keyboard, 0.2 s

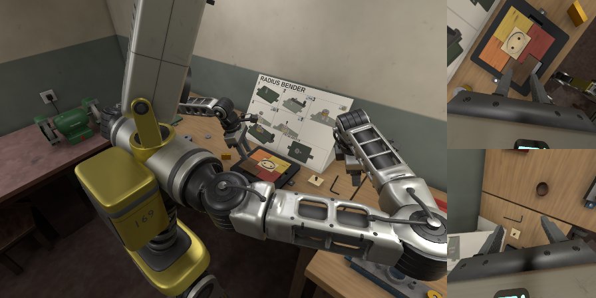R 353 518 528, 35 91 21, -20 29 -94, 78. L 51 609 740, 38 92 -7, -34 7 -94, 37. Base. Camera 702, -4 62 78, 100 6 0

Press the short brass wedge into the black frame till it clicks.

L> a36 r1 w28 k1 q8 l1
